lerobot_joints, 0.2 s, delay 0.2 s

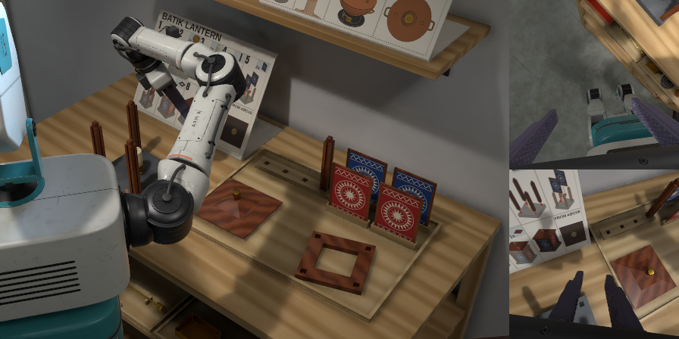R joints 114 33 -115 72 -92 98 -64, 574 -363 1026, 5 -47 -88, -99 -12 1, 38. L joints 150 32 -100 106 -35 99 -107, 284 112 1211, 0 0 -100, 0 -100 0, 128. Torso joints 347. Base. Camera -885 -145 1991, 76 -21 -61, -25 -97 1
{"right_j1.pos": 113.5, "right_j2.pos": 32.8, "right_j3.pos": -115.3, "right_j4.pos": 71.8, "right_j5.pos": -92.5, "right_j6.pos": 98.2, "right_j7.pos": -64.3, "right_grip.pos": 29, "left_j1.pos": 150.2, "left_j2.pos": 32.3, "left_j3.pos": -100.1, "left_j4.pos": 105.7, "left_j5.pos": -35.2, "left_j6.pos": 99.0, "left_j7.pos": -106.7, "left_grip.pos": 100, "t1.pos": 347.1, "forward.pos": 0.0, "left.pos": 0.0, "turn_left.pos": 0.0}

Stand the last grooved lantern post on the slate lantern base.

{"right_j1.pos": 112.2, "right_j2.pos": 36.5, "right_j3.pos": -119.9, "right_j4.pos": 61.7, "right_j5.pos": -93.2, "right_j6.pos": 99.4, "right_j7.pos": -61.5, "right_grip.pos": 29, "left_j1.pos": 150.2, "left_j2.pos": 32.2, "left_j3.pos": -100.1, "left_j4.pos": 105.8, "left_j5.pos": -35.2, "left_j6.pos": 98.9, "left_j7.pos": -106.7, "left_grip.pos": 100, "t1.pos": 347.6, "forward.pos": -0.2, "left.pos": 0.0, "turn_left.pos": 0.0}
